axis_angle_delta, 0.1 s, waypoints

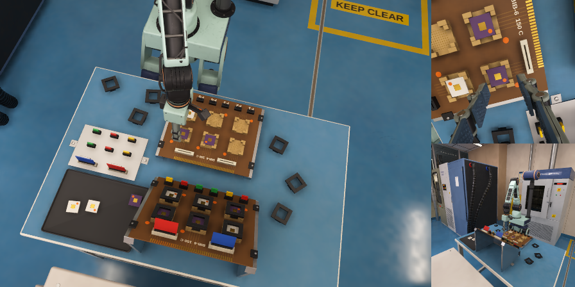R 397 103 933, 1 0 -100, 100 -1 1, 49. Base. Camera 853 250 1918, -40 -2 -91, -22 97 7

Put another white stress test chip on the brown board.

position: 5.5 -5.4 1.7; rotation: 0.83 0.40 0.39 0.2
base: 0.0 0.0 0.0
